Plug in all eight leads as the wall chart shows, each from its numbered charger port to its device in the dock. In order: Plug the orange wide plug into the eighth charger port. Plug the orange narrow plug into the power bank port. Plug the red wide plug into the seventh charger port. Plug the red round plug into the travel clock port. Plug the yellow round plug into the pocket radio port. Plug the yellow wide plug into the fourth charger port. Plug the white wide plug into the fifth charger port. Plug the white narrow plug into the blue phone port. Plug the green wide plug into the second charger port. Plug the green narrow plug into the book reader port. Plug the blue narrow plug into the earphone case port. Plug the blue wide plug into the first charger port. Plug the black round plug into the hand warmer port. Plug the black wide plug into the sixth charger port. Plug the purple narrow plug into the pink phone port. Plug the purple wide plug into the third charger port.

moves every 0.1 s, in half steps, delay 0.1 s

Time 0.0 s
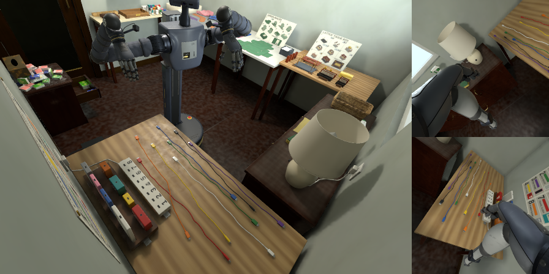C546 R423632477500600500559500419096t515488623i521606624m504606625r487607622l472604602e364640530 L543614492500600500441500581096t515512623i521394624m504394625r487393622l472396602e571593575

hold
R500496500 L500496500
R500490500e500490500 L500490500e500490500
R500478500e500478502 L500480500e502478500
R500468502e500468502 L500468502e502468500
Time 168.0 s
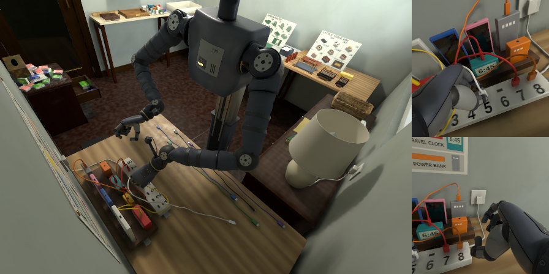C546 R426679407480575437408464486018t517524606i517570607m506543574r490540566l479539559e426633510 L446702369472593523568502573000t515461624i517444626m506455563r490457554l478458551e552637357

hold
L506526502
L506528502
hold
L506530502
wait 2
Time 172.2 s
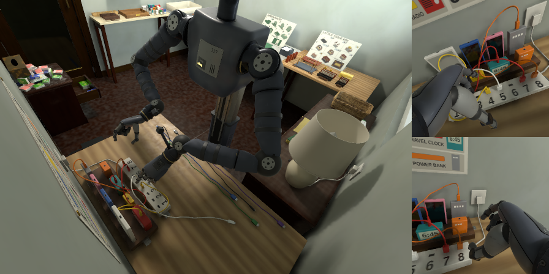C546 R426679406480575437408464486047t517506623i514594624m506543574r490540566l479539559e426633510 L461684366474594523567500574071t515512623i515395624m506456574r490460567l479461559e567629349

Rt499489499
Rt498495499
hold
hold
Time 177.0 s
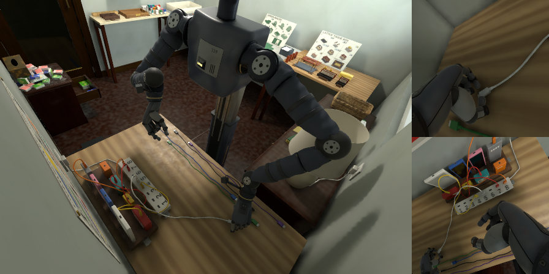C546 R472645387561560448427568493015t515526625i515568625m506543574r490540566l479539559e433640476 L554714329500600500526500597010t517471606i517435608m506457574r490460566l478461560e609601349

L502512500
hold
hold
Lt500495500i501505500
hold
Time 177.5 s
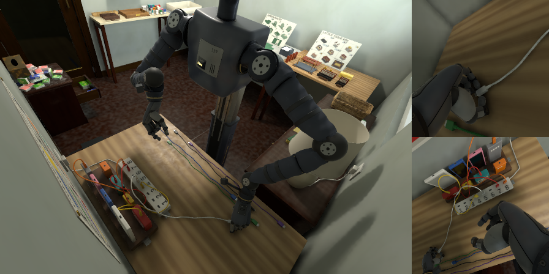C546 R473645387561560448427568492015t515526625i515568625m506543574r490540566l479539559e433640476 L554716329500600500526500597009t517471606i518436608m506457574r490460566l478461560e608603349

Li500505500
Lt500498500i500505500
Lt500501500i499500500
Lt500501499i500502499m500500499r500500499l501500499
Lt501498498i501504498m500500497r500500497l501500497
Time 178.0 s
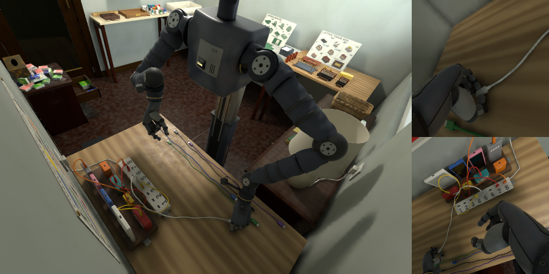C546 R472645387561560448427568492015t515526625i515568625m506543574r490540566l479539559e433640476 L554716329500600500526500597003t517467607i518441608m506457574r490460566l478461560e608603349

Lt501496497i501505497
Lm500500497r500500497l501500497
Lt500494498i501506498m500500497r500500497l501500497
Lm500500497r500500497
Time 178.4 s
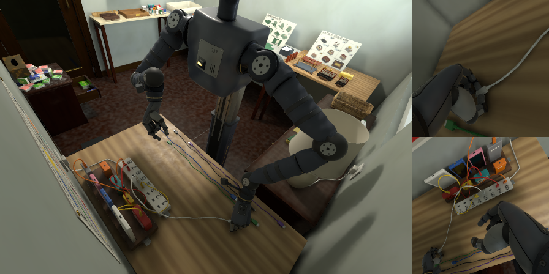C546 R473645387561560448427568492015t515526625i515568625m506543574r490540566l479539559e433640476 L554716329500600500526500597002t518466605i518442607m506457570r490460563l479461556e608603349

Lm500500497r500500497l500500498
L496488502m500500497r500500497l500500498
L492468505
L486442507498498506500m500500497r500499498l500499498
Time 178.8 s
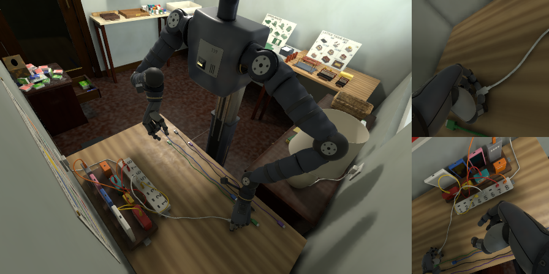C546 R473645387561560448427568492015t515526625i515568625m506543574r490540566l479539559e433640476 L554714329500600500525500597002t518466606i519442608m506456566r490460559l479461553e608603349

L479422513499496514500
L467412522499494520500
L456410529499494522500m500499498r499499499l500499499
L442422536502494524500
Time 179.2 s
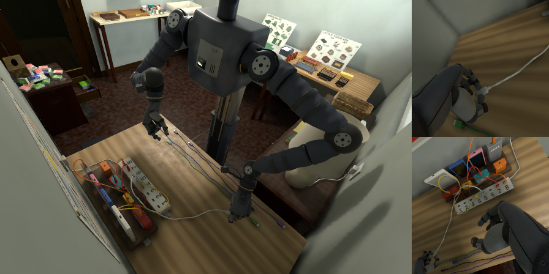C546 R473645387561560448427568492015t515526625i515568625m506543574r490540566l479539559e433640476 L548697333489599499522504597002t518466606i519442608m506456564r490459558l479460552e613594350

L429440543502494526500
L419454547500492526500m500499500r500499499l500499499
L413462552500492526500
R502500498 L413466554500492526500e465552490
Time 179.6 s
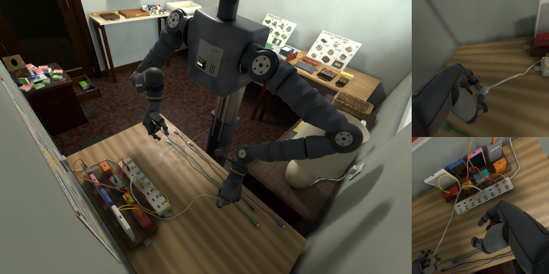C546 R473645387561560448427568492015t515526625i515568625m506543574r490540566l479539559e433640476 L532685342471596498516507598002t518466606i519442608m506455563r490458556l478458551e613593350

R508502493 L413466554500492526500
R513506487 L413466552500494526500
R517508483 L413466552500494526500
R517506481 L413466552500492526500
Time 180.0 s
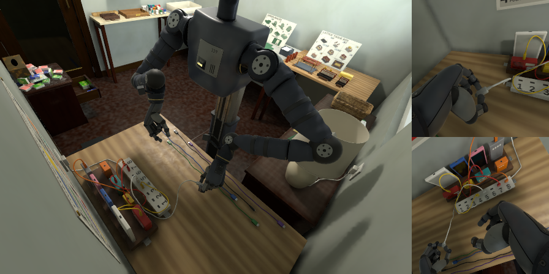C546 R474646385561560448427568492015t515526625i515568625m506543574r490540566l479539559e434641474 L512677353454589495509510599002t518466606i519442608m506455563r490458556l478458551e605606348

R517506481 L413466554500492526500e434574508
R515508483 L415468554500494524500e429570513
R513506487 L417468549500494524500e427568519
R511504489 L429474543499494522500e437560520
